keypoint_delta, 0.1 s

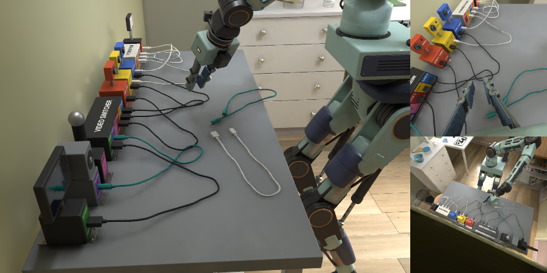R -33 416 982, -33 82 47, 82 1 57, 25. Base. Camera 1313, -1 51 86, 100 2 0

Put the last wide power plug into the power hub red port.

R510502445512501513518501505 B500500500
